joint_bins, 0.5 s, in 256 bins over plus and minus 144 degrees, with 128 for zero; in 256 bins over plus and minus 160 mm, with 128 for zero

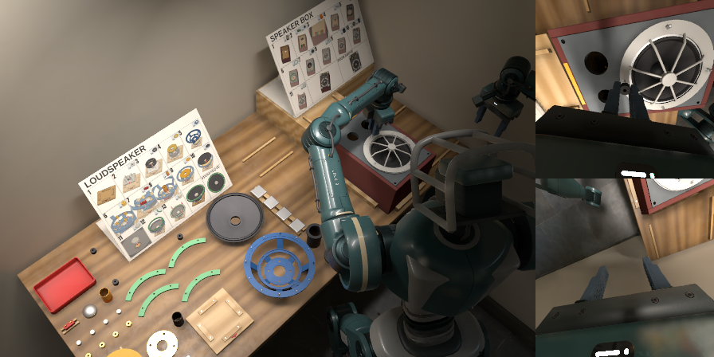R joints 121 56 -95 103 -68 107 -66, 413 -269 314, -1 -1 -100, 90 44 -1, 62. L joints 106 7 -106 62 111 -84 156, 550 16 191, 1 -2 -100, -97 -24 -1, 16. Torso joints 380. Base. Camera -495 493 1430, 58 -7 -81, -13 -99 0

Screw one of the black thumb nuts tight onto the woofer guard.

128 128 128 128 128 128 128 143 126 128 127 129 126 130 128 1 128 128 128 128
